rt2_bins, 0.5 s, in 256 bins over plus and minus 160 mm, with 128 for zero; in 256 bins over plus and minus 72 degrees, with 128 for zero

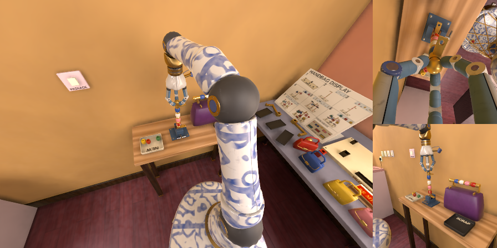R 529 189 254, 1 1 -100, -99 -13 -1, 21, tips 0 -19 147, 15 10 147, -16 10 147. Camera 18 151 675, 66 -1 -76, -1 -100 0

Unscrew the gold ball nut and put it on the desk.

0 128 127 128 128 129 99 198 128 122 128 133 131 128 122 131 128
